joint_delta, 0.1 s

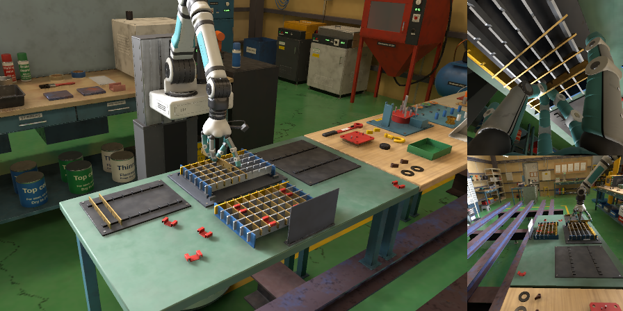R joints 13 20 121 -4 38 81, 492 -106 98, 0 -4 -100, 0 -100 4, 2, tips 0 -8 146, 96 -31 142, 6 7 148, -6 7 148, -96 -31 141. Torso joints 721. Base. Camera 1586 -851 703, -73 55 -41, 59 81 3

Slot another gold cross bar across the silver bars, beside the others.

R433497514505492563498t500505497i500500499m495494496r505494496l500500500 B500500500
